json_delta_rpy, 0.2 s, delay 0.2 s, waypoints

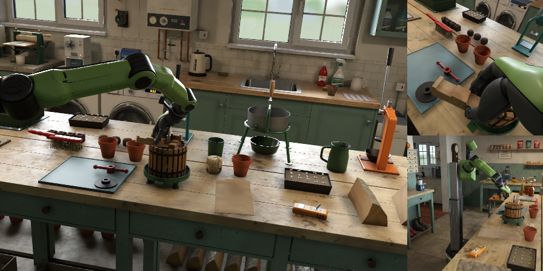R 460 -528 217, -19 36 -91, 97 21 -12, 23, tips 15 26 125, 24 63 126, 7 63 126, -10 41 59. Base. Camera -1048 -606 766, 94 -7 -33, -5 -100 7

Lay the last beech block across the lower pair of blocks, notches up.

{"arm": {"position": {"x": 37.7, "y": -51.8, "z": 10.0}, "rotation": {"roll": -4.9, "pitch": 1.5, "yaw": -20.8}, "grip": 0.08, "thumb": {"thumb_x": 0.7, "thumb_y": 7.1, "thumb_z": -1.2}, "index": {"index_x": -0.9, "index_y": -3.5, "index_z": -0.9}, "middle": {"middle_x": -0.2, "middle_y": -4.0, "middle_z": -1.9}, "ring": {"ring_x": 0.0, "ring_y": 0.5, "ring_z": -0.4}}}
